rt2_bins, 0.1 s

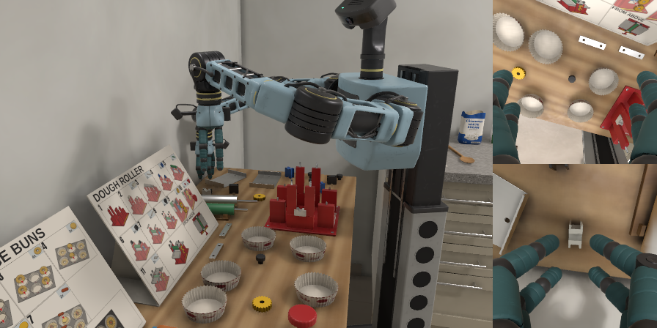R 538 -333 85, 0 0 -100, 16 99 0, 27, tips 19 -22 131, 19 22 131, -19 22 131, -19 -22 131. L 503 161 303, 0 0 -100, 0 -100 0, 112, tips 19 66 131, 19 -66 131, -19 -66 131, -19 66 131. Base. Camera 484 1147 612, -6 -95 -32, -100 7 -2

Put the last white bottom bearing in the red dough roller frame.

0 128 128 126 128 128 128 193 128 128 128 128 128 128 128 128 128 128 128 128 128 128 128 128 128 128 0 128 128 128 128 128 128 128 128 128 128 128 128 128 128 128
